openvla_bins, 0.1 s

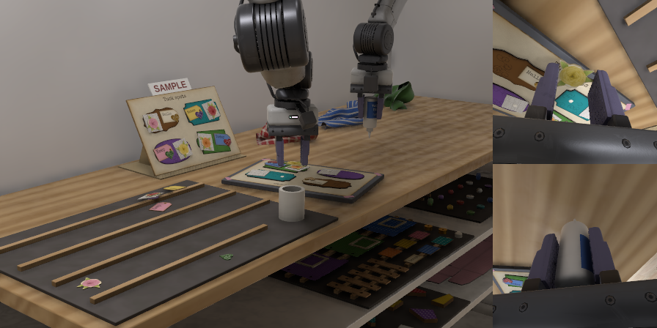R 293 -122 1714, 0 97 26, 98 6 -21, 31. L 90 -12 1418, 1 97 24, -100 2 -3, 35. Base. Camera 441, 0 -97 -26

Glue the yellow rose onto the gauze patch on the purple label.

128 128 128 128 128 128 76 140 126 149 128 125 127 88 128 128 128
